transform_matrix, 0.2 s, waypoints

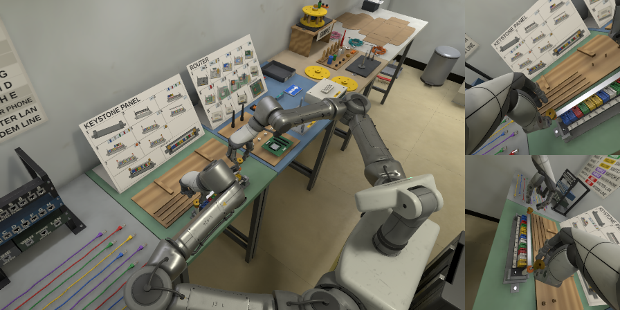R 612 -136 122, 1 0 -100, 48 88 0, 16, tips 16 32 134, 27 65 135, 7 63 135, -11 46 61. L 609 104 125, 0 1 -100, -100 0 0, 29, tips 15 -28 134, 26 -73 135, 7 -73 135, -11 -43 71. Base. Camera 122 562 995, 42 -57 -71, -77 -64 5
right matrix: -0.879 0.476 0.008 0.612 0.476 0.879 -0.004 -0.136 -0.009 0.001 -1.000 0.122; gripper: 0.016; thumb: 0.016 0.032 0.134; index: 0.027 0.065 0.135; middle: 0.007 0.063 0.135; ring: -0.011 0.046 0.061
left matrix: -0.003 -1.000 -0.003 0.609 -1.000 0.003 0.008 0.104 -0.008 0.003 -1.000 0.125; gripper: 0.029; thumb: 0.015 -0.028 0.134; index: 0.026 -0.073 0.135; middle: 0.007 -0.073 0.135; ring: -0.011 -0.043 0.071
base: 0.000 0.000 0.000

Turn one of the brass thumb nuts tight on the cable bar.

right matrix: -0.888 0.460 0.004 0.608 0.460 0.888 -0.003 -0.135 -0.005 -0.001 -1.000 0.113; gripper: 0.001; thumb: 0.018 0.052 0.128; index: 0.024 0.055 0.132; middle: 0.006 0.055 0.131; ring: -0.011 0.045 0.061
left matrix: 0.004 -1.000 0.003 0.609 -1.000 -0.004 0.000 0.103 0.000 -0.003 -1.000 0.106; thumb: 0.014 -0.028 0.134; index: 0.026 -0.074 0.135
